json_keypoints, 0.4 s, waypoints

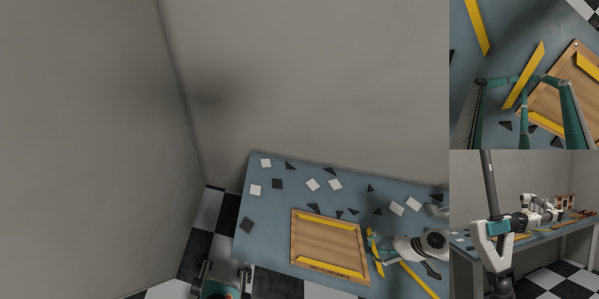R 454 -615 24, 0 0 -100, -6 100 0, 24, tips 0 -20 199, 15 9 199, -16 10 199. Base. Camera 278 5 861, 54 13 -83, 23 -97 -1
{"arm": {"points": [454.1, -615.6, 143.8, 455.3, -637.3, 23.7, 452.8, -593.2, 23.9], "thumb": [0.0, -19.5, 199.4], "index": [14.9, 9.3, 199.3], "middle": [-15.7, 9.7, 199.2]}, "base": [0.0, 0.0, 0.000]}

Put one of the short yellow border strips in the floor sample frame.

{"arm": {"points": [442.4, -574.7, 171.5, 442.8, -589.0, 51.5, 441.1, -559.8, 51.6], "thumb": [0.0, -15.0, 198.5], "index": [12.7, 5.7, 198.4], "middle": [-14.7, 7.0, 198.4]}, "base": [0.2, 0.5, 0.001]}
